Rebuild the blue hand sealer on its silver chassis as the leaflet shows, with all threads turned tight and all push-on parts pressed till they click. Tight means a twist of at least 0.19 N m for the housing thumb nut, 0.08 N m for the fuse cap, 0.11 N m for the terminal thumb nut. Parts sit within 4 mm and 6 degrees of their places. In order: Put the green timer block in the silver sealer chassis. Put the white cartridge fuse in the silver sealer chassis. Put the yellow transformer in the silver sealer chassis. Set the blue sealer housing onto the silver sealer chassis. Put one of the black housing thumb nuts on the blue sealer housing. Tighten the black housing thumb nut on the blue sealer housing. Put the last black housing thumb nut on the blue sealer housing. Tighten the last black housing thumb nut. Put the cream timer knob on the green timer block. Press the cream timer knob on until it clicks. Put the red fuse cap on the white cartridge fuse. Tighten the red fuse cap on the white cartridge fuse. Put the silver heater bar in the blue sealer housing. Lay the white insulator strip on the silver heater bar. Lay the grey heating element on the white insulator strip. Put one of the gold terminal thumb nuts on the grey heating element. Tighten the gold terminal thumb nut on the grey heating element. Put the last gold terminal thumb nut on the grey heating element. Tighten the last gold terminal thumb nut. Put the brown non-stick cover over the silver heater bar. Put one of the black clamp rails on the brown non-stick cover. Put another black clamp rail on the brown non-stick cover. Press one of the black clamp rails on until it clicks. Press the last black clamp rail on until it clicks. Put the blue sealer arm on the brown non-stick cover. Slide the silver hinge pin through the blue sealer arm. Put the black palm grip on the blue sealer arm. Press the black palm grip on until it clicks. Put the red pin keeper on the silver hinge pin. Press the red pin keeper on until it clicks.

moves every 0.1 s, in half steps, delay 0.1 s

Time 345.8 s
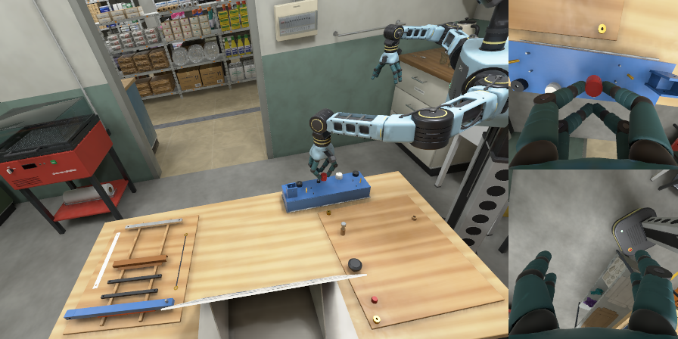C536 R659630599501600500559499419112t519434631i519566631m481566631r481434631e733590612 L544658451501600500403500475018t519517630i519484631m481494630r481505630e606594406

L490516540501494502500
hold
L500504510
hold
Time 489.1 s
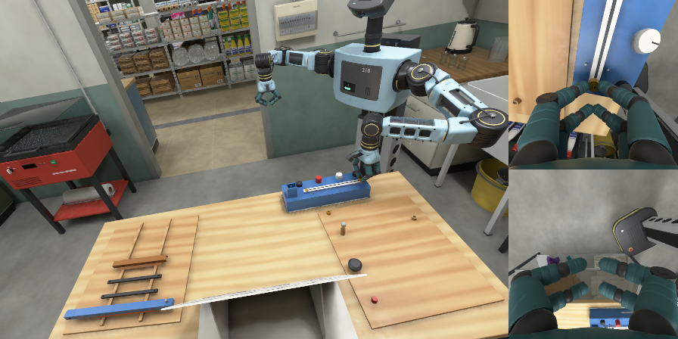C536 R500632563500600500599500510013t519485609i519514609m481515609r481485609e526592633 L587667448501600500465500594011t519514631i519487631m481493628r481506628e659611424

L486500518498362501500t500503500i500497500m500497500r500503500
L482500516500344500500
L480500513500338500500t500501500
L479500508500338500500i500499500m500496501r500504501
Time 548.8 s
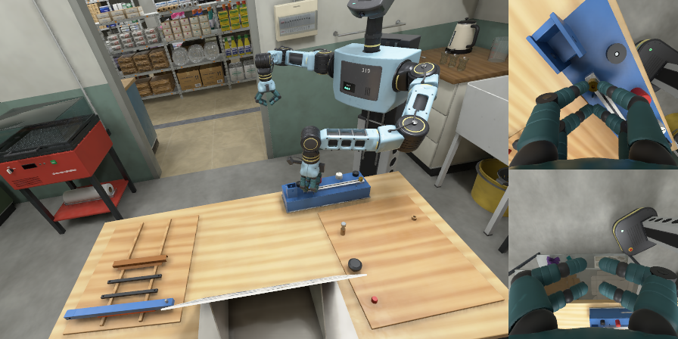C536 R500632563500600500599500510013t519485609i519514609m481515609r481485609e526592633 L533667438500600501555499584010t519513630i519487630m481494627r481506628e610614433

L500498497
hold
hold
hold
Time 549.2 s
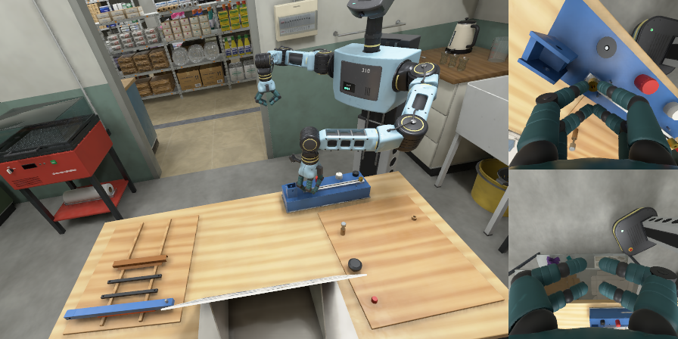C536 R500632563500600500599500510013t519485609i519514609m481515609r481485609e526592633 L532667437500600500570499571010t519513630i519487631m481494627r481506628e609613433

L503498500500494500500t500493498i500512495m500505498r500495498
L504498502500482500500t500498499i500504498m500502499r500498499
L509498508500442500500t500501500i500499500m500499500r500501500
L511498514498400501500t500503500i500497500m500497500r500503500
L513498520498364501500t500503500i500497500m500497500r500503500
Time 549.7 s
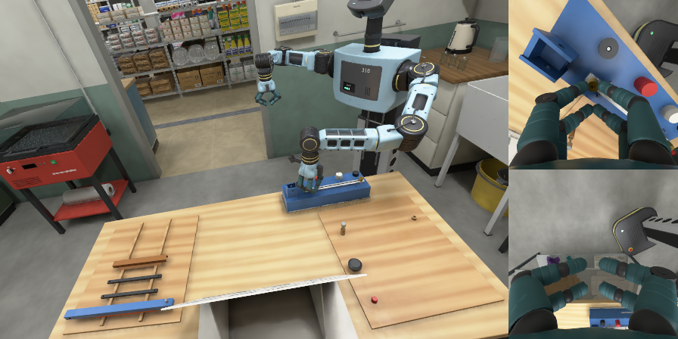C536 R500632563500600500599500510013t519485609i519514609m481515609r481485609e526592633 L532667438500600500563499577012t519514631i519486631m481493628r481507628e609614433

L508498524500348500500
L504498525501342502500
L499500526500340500500i500499500m500496501r500505501
L492498523500338500500t500501500i500499500m500494502r500507502
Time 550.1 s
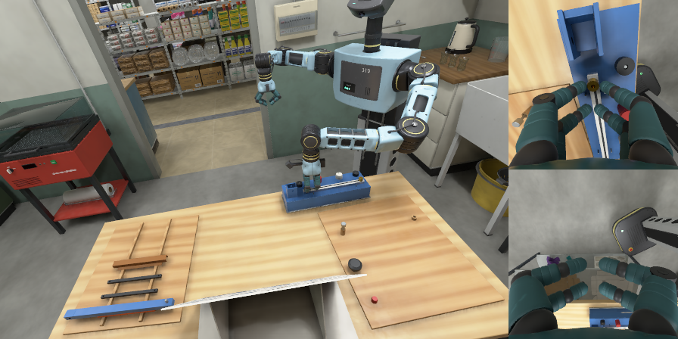C536 R500632563500600500599500510013t519485609i519514609m481515609r481485609e526592633 L533666441500600500494500600018t519517631i519483631m481490628r481509628e610616433

L490500520500346500500i500499500m500493502r500507502e483522520
L492500513500386500500t500501500m500495502r500505502e486518518
L496500508m500496501r500503501
L500500503500472500500t500501500m500498501r500502501
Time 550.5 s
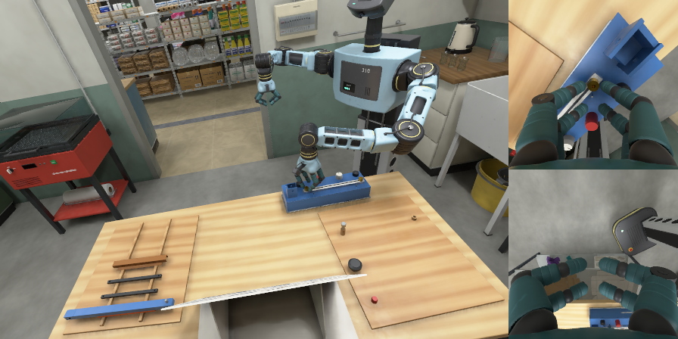C536 R500632563500600500599500510013t519485609i519514609m481515609r481485609e526592633 L532666444500600500423500564020t519518631i519482631m481484630r481516630e608619436

hold
L503498500m500499501
Lr500501500
hold
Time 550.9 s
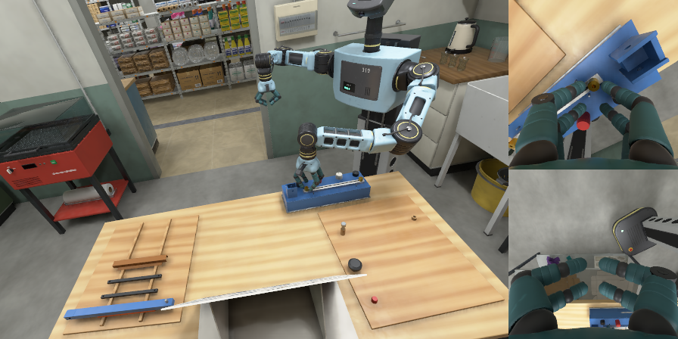C536 R500632563500600500599500510013t519485609i519514609m481515609r481485609e526592633 L531667445500600500416500554021t519518631i519482631m481482631r481518631e607620436

Lt500496500i500504500m500505500r500495500
Lr500495500
L503498498498510501500i500504500m500505500
L508498494500550503500t500499500m500503499r500498499
L513498488501598502500t500496498i500507497m500507497r500493497
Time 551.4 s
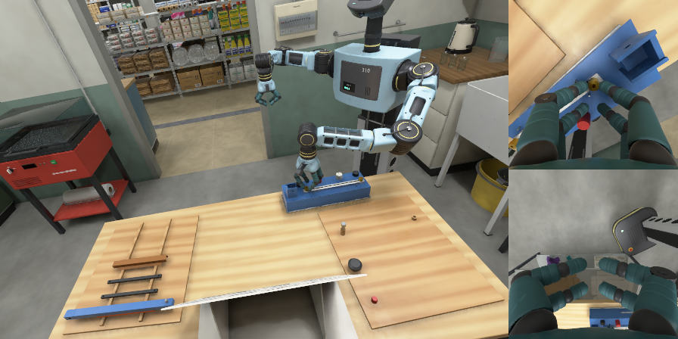C536 R500632563500600500599500510013t519485609i519514609m481515609r481485609e526592633 L531666445500600500417500556014t519515631i519485631m481486631r481514631e607619436

L516500481500636500500t500492497i500513495m500512495r500488495
L515500476500656500500t500491496i500515493m500514494r500486494
L509500476500662500500i500514494m500510496r500490496
L504498475500664500500t500491497i500514494
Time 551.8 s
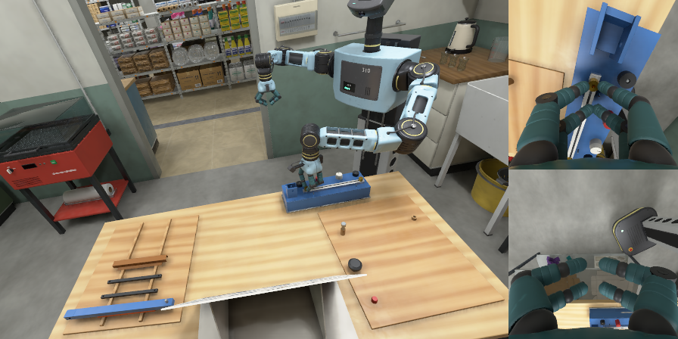C536 R500632563500600500599500510013t519485609i519514609m481515609r481485609e526592633 L533666442500600500472500596010t519513630i519487630m481494628r481506628e609617434

L498498474500666500500
L493498478500658500500i500515494
L494498485500616500500
L497500492500568500500
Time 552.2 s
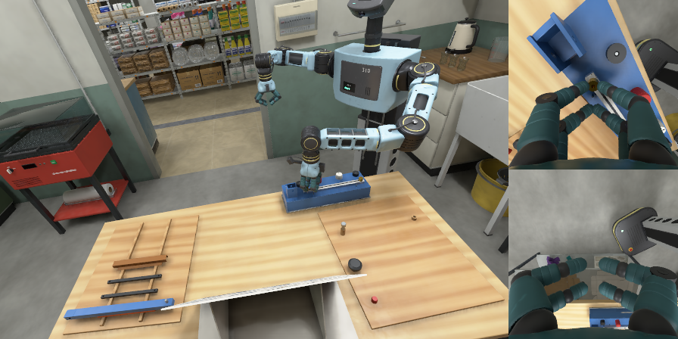C536 R500632563500600500599500510013t519485609i519514609m481515609r481485609e526592633 L533667438500600500555500584010t519513630i519487630m481494628r481506628e610613432

hold
hold
L503498500
hold
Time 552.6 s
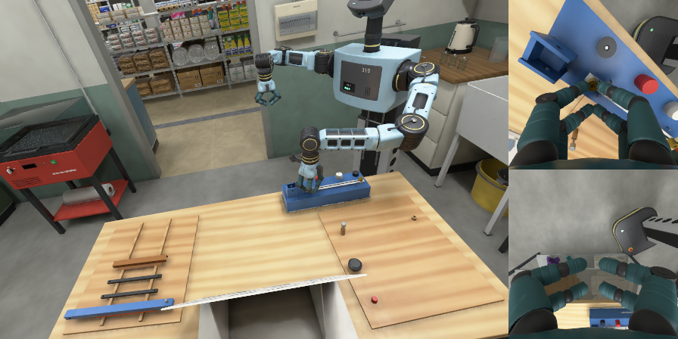C536 R500632563500600500599500510013t519485609i519514609m481515609r481485609e526592633 L532667437500600500570500571010t519513630i519487630m481494628r481506628e609612432

Lt500494498i500512495m500506497r500494497
L503500500500494500500t500498499i500504498m500502499r500498499e498508504
L504500502500482500500t500501500i500499500m500499500r500501500
L509500508500442500500t500503500i500497500m500497500r500503500
L511498514500398500500t500503500i500497500m500497500r500503500
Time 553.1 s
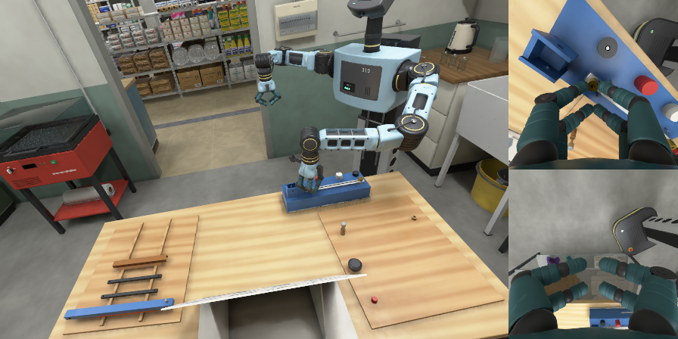C536 R500632563500600500599500510013t519485609i519514609m481515609r481485609e526592633 L532666437500600500567500574013t519514630i519485631m481493628r481507628e609613433

L512500519500364500500
L508498524500348500500t500501500m500497500r500503500
L504498525500342500500i500499500m500494501r500506501
L499500526500340500500t500501501i500499500m500493502r500507502e492526516
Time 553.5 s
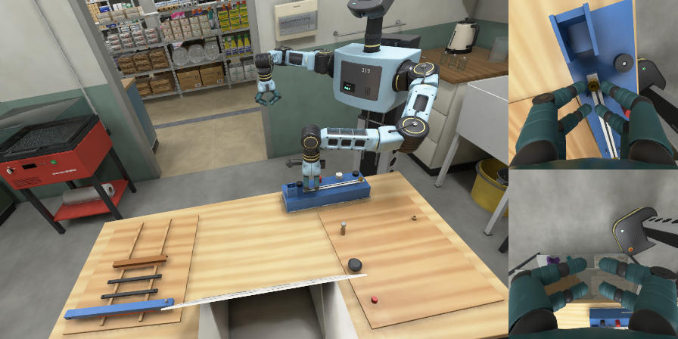C536 R500632563500600500599500510013t519485609i519514609m481515609r481485609e526592633 L533666440500600500504500600018t519516630i519483631m481490628r481510628e610615433

L492500523500340500500t500502501m500494502r500506502
L490500520500346500500m500495502r500504502
L492500513498386501500i500499500r500503501
Lr500502501
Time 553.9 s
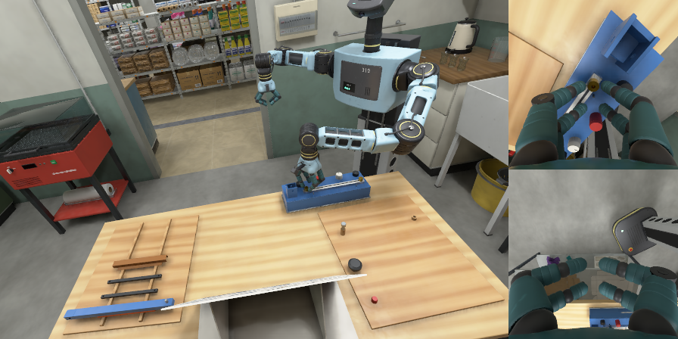C536 R500632563500600500599500510013t519485609i519514609m481515609r481485609e526592633 L532666444500600500428500570020t519518631i519482631m481483631r481517630e608619435

hold
L501498502500492500500
hold
hold
